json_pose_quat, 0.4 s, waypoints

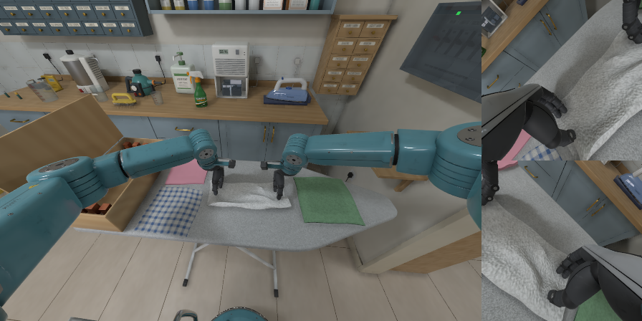R 506 -93 904, -39 0 -92, 92 0 -39, 36, tips 15 21 124, 21 72 126, 4 72 125. L 504 134 904, -39 -1 -92, -92 0 39, 35, tips 15 -22 124, 21 -72 125, 4 -72 125. Base. Head 6 43. Camera 140 8 1397, 73 7 -68, 10 -99 0
{"right": {"position": [0.506, -0.093, 0.904], "rotation": [0.141, -0.693, -0.693, 0.140], "gripper": 0.036, "thumb": [0.015, 0.021, 0.124], "index": [0.021, 0.072, 0.126], "middle": [0.004, 0.072, 0.125]}, "left": {"position": [0.504, 0.134, 0.904], "rotation": [0.142, 0.693, -0.693, -0.138], "gripper": 0.035, "thumb": [0.015, -0.022, 0.124], "index": [0.021, -0.072, 0.125], "middle": [0.004, -0.072, 0.125]}, "base": [0.000, 0.000, 0.000], "head": [0.101, 0.752]}

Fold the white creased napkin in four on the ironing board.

{"right": {"position": [0.524, -0.090, 0.903], "rotation": [0.139, -0.682, -0.704, 0.142], "gripper": 0.038, "thumb": [0.015, 0.022, 0.124], "index": [0.022, 0.076, 0.126]}, "left": {"position": [0.514, 0.139, 0.902], "rotation": [0.145, 0.706, -0.680, -0.138], "gripper": 0.038, "thumb": [0.016, -0.022, 0.124], "index": [0.022, -0.077, 0.126], "middle": [0.004, -0.073, 0.125]}}
